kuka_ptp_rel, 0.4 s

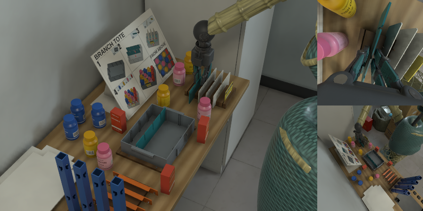R joints 136 13 40 104 -45 -54 112, 701 0 69, 1 0 -100, -84 -55 0, 17. Torso joints 466. Base. Camera -461 813 1187, 66 -34 -67, -47 -88 -1

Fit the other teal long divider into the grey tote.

PTP_REL {A1 -0.06, A2 0.04, A3 0.01, A4 -0.05, A5 0.06, A6 -0.06, A7 -0.07}
GRIP(0.0)
